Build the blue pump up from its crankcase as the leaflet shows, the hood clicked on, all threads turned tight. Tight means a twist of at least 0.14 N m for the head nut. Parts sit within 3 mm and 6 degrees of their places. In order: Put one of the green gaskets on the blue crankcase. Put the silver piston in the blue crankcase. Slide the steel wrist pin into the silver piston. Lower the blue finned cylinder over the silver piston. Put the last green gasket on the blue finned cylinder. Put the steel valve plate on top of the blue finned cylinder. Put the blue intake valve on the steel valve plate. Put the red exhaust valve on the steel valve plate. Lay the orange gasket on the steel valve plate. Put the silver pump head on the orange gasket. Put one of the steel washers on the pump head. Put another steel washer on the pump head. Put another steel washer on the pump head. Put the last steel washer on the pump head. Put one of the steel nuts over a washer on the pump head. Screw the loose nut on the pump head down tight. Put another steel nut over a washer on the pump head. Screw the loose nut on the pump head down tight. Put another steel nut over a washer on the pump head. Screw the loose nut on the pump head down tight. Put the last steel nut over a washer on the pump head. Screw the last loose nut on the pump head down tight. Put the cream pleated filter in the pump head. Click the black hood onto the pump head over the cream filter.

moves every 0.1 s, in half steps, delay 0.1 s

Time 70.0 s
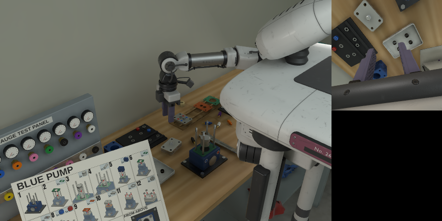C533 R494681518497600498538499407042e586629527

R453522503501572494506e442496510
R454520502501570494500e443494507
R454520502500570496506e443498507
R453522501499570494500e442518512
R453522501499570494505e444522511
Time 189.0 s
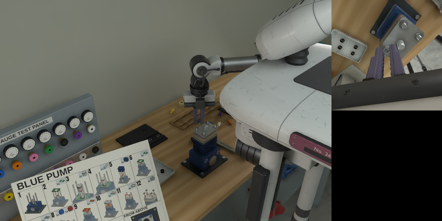C533 R524682511500600499600500500012e615627512

R496502500500508500500e495510508
hold
hold
hold
R498502501
R498506501500502500500
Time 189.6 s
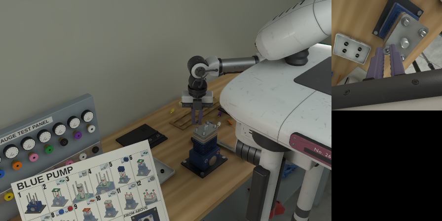C533 R523682511500600500600500493012e613630514

R499508498
R499508494
R499504494
R499502494
R501500494
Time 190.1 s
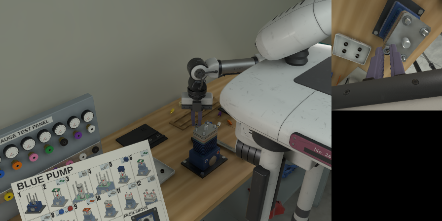C533 R522684510500600500600500493012e613630514

R501500494
R501500494
R499500494
R499500494
R499500494
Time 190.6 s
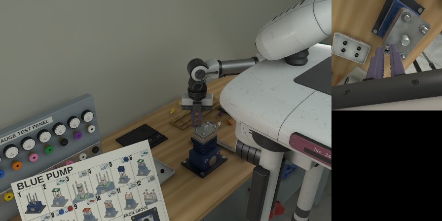C533 R522684508500600500600500493012e613630514

R500500496
hold
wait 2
R500504500
R500510500
R500512500
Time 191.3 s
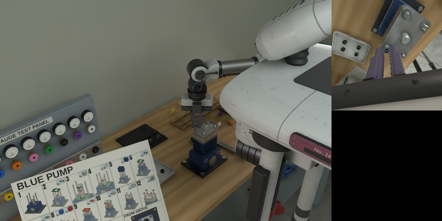C533 R522684508500600500600500493012e613630514

R500512500
hold
hold
hold
R500502500500548500500e501490494
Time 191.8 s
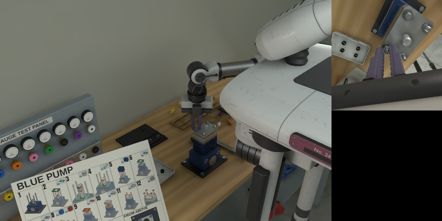C533 R522686508500600500600500493012e613630515

R500502500500596500500e503488493
R500502500500622500500e502500499
R500502500500624500500e500500500
R500502500500624500500e500498500
R500502500500624500500e502498499
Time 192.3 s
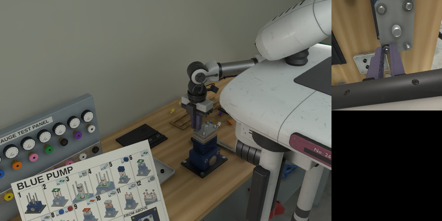C533 R522686508500600500569500427012e613629514

R500502500497624499500e502498499
R500502500497624499500e501504502
R500502500499624498500e501500502
R500502500500624500500e502498499
R500502500500624500500e501504502
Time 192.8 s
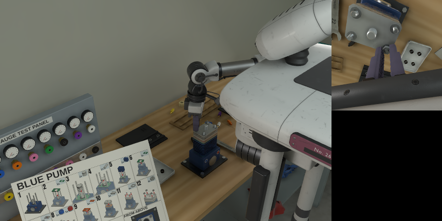C533 R522686508500600500469500405012e613629514

R500502500500624500500e500500500
R500502500497624499500e500500500
R500502500497624499500e499506503
R500502500499624498500e501500502
R500502500500624500500e500500500
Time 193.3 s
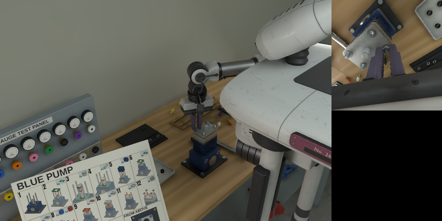C533 R522686508500600500401499483012e613629514

R500502500500624500500e501496497
R500502500499616498510e500498500
R500502500499576498506
R500502500500532500500
hold
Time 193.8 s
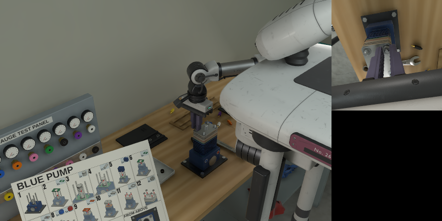C533 R522686508500600500429500571012e613628514

hold
hold
R500498500500492500500
R500498500500452500500
R499500498500406500500e497554525
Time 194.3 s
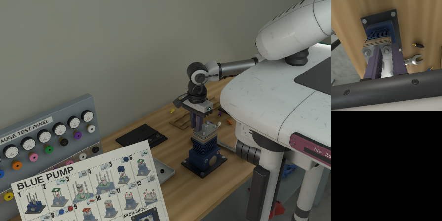C533 R522686508500600500430500572018e613628513

R499502498500380500500
R500502500500376500500
R500500500501376502500
R500500500501374502500e496534512
R500500500502374499500e494516509
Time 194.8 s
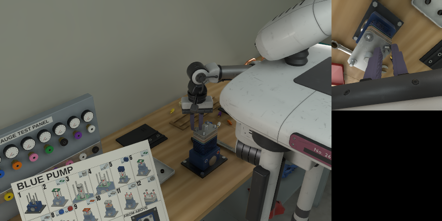C533 R522686508499600500401499485018e611642519

R500500500502374499500e498496501
R500500500500374500500e502496499
R500500500501374502500e501496497
R500500500501376502500e503498498
R500500500501376502500e498506501
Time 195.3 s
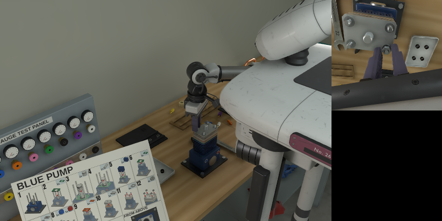C533 R522686508500600500468500405018e611643520

R500500500502374499500e497500502
R500500500502374499500e496508505
R500500500500374500500e502496499
R500500500500374500500e503504501
R500500500501374502500e501496497
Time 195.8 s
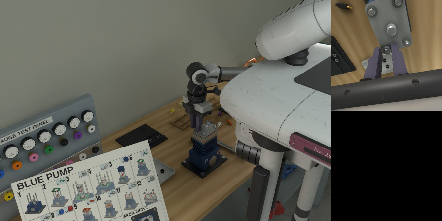C533 R522687508500600500569500428018e611644520

R500500500501374502500e501498497
R500500500500376500500e500500500
R500500500502376499500e499504503
R500500500502374499500e498506504
R500500500500374500500e502494499
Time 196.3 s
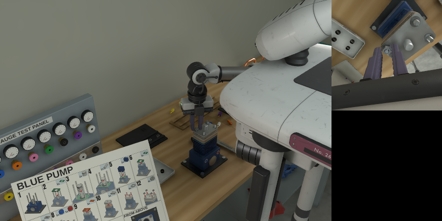C533 R522687508500600500596500527018e611644520

R500500500500374500500e499508503
R500500500501382502491
R500500500500422500500
R500500500500468500500
hold
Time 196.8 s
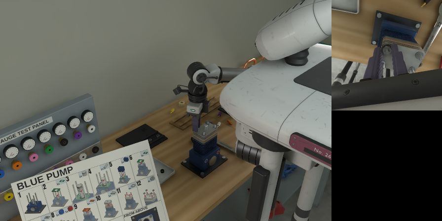C533 R522686508499600500531501595018e610649522

hold
hold
R500500500500508500497
R500500500500548500497
R500500500499594498497e511450484
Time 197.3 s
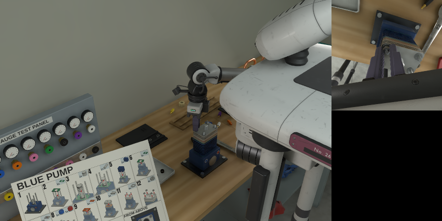C533 R522686508499600500533500595012e610649522

R500500500499620498497
R500500500499626498505
R500500500500626500500
R500500500500624500500e508434471
R500500500500624500500e505458481
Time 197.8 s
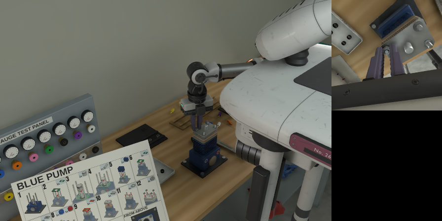C533 R522686508500600500598500520012e612635517

R500500500500626500500e504474488
R500500500498626501500e501498497
R500500500498626501500e501506502
R500500500498626501500e499500498
R500500500499626498500e498500501
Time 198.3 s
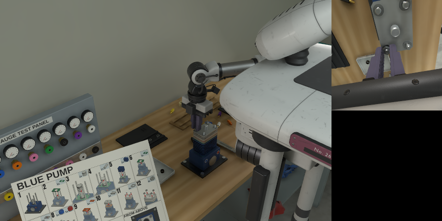C533 R522686508499600500563500422012e613629514

R500500500499624498500e499502503
R500500500500624500500e500500500
R500500500500626500500e500500500
R500500500498626501500e499500498
R500500500498626501500e500502500
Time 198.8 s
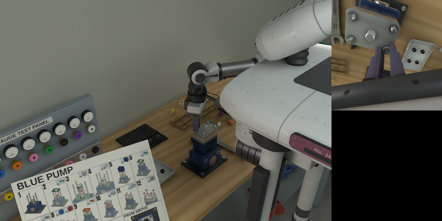C533 R522687508500600500460500408012e613629514

R500502500500626500500e501502502
R500502500499626498500e501500502
R500502500497624499500e498502501
R500502500497624499500e500500500
R500502500500626500500e501496497
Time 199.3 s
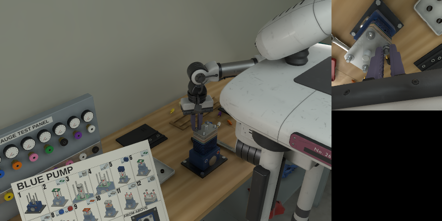C533 R522687508500600500400500492012e613629514

R500502500500626500500e499498498
R500502500500618500510e500492496
R500500500499578498506
hold
hold
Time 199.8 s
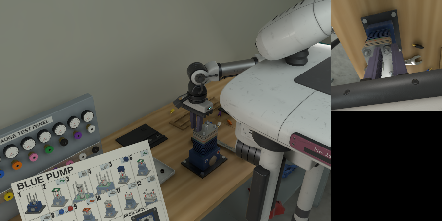C533 R522687508500600500431500573021e613627513

hold
hold
R500500500501452502500
R500500500501404502500e499556524
R500502500500376500500
R500502500500374500500
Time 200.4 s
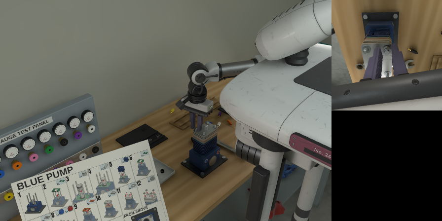C533 R522687508499600500412499548018e613632515

R500500500500374500500
R500500500501376502500e492540514
R498500501503376501500e492522510
R500500500503374501500e502498499
R499500498502374499500
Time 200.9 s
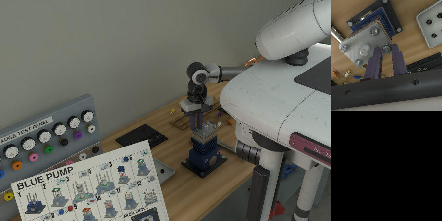C533 R522687508499600500417499445018e611644520

R502500499500380500500e501494497
R500500500500406500500
R501500502500436500500
R500500500500454500500
R500500500500460500500e502498499
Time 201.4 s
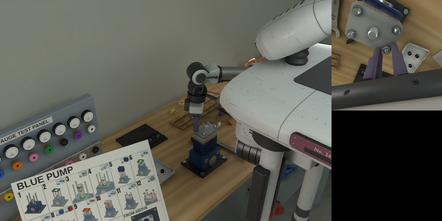C533 R522687508500600500490500400018e611645521

R499500498500460500500e505476492
R500500500500454500500
R500500500500426500500e503502501
R500500500501396502500e500506500
R500500500501380502500e502494496
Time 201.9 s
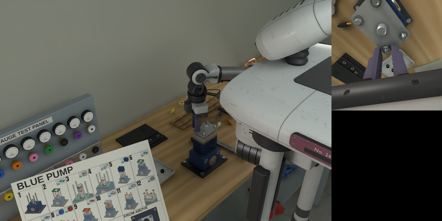C533 R522687508500600500534500406018e611644520

R500500500500376500500e499506503
R500500500502374499500e498498501
R500500500502374499500e496508505
R500500500501374502500e501496497
R500500500500374500500e502498499
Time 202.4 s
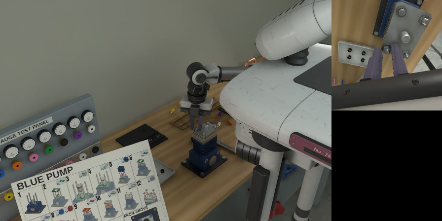C533 R522687508500600500599500485018e611644520

R500500500500374500500e499494498
R500500500500376500500e498510504
R500500500501376502500e500504500
R500500500501382502491
R500500500502422499500
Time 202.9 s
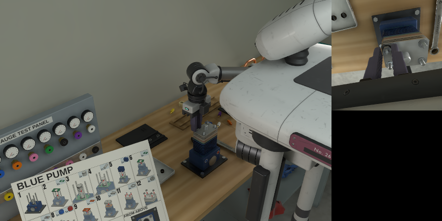C533 R522687508499600500560501580018e611645521

R500500500500468500500
R500500500
R500500500500500500500
hold
R500500500500508500500
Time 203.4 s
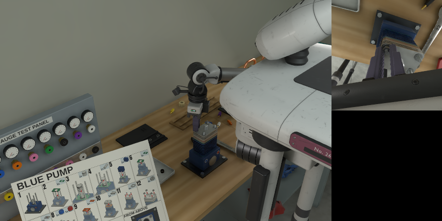C533 R522687508500600500529500596012e610648522

R500500500500548500497e508474490
R500500500500594500497
R500500500500620500497
R500500500497624499497e510436475
R500500500497626499505
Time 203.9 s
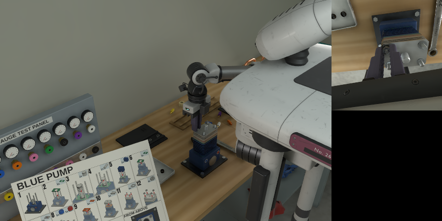C533 R522687508500600500573500568012e612640519

R500500500500626500500
R500500500500626500500e502468485
R500500500500624500500e501496497
R500500500497624499500e501498497
R500500500498626501500e500504500
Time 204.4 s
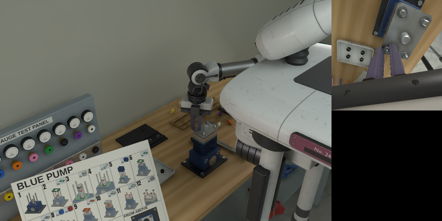C533 R522687508500600500594500467012e613629514

R500500500500626500500e501504502
R500500500500626500500e498500501
R500500500499626498500e498500501
R500500500499626498500e500488496
R500500500500624500500e500498500
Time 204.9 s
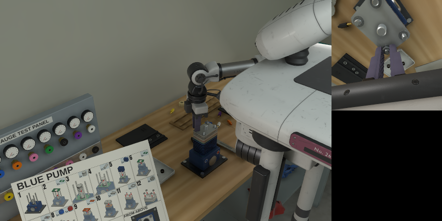C533 R522687508500600500514500401012e613629514

R500500500500626500500e502506503
R500500500498626501500e499500498
R500500500498626501500e502502499
R500500500500624500500e501504502
R500500500499624498500e498498501
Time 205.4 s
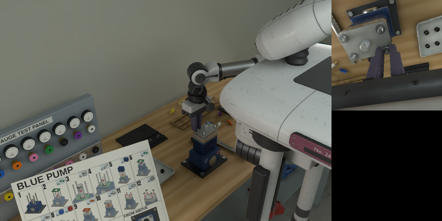C533 R522687508499600500418500442012e613629514

R500500500497626499500e500500500
R500500500498626501500e499500498
R500500500500626500500e500502500
R500500500500618500510
R500500500499578498506
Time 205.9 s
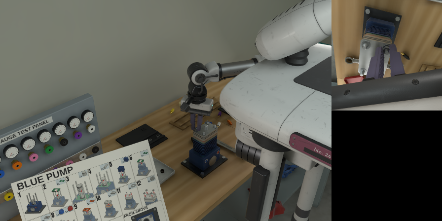C533 R522687508499600500411500545012e613629514

Re500486496
hold
R500502500500500500500
hold
hold
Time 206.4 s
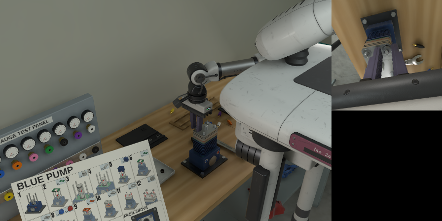C533 R522687508500600500431500573018e613626513

hold
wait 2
R500498500501452502500
R500498500501402502500
R500500500500376500500e497570533
R500502500500376500500
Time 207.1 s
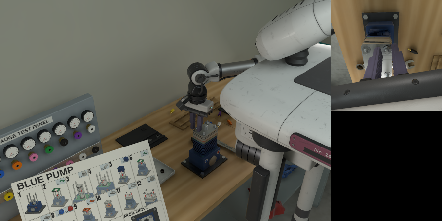C533 R522687508499600500412499548018e613631514

R500502500502374499500
R500500500503374501500
R498500501501374502500e492526510
R500500500500376500500e498510504
R500500500502376499500e500496500
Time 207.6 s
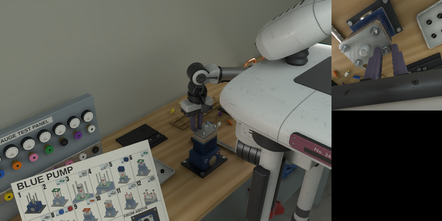C533 R522687508499600500417499444018e611645520

R499500498502374499500e500494500
R500500500500374500500e500500500
R500500500500374500500e503502501
R500500500501374502500e503508501
R500500500501374502500e502494496
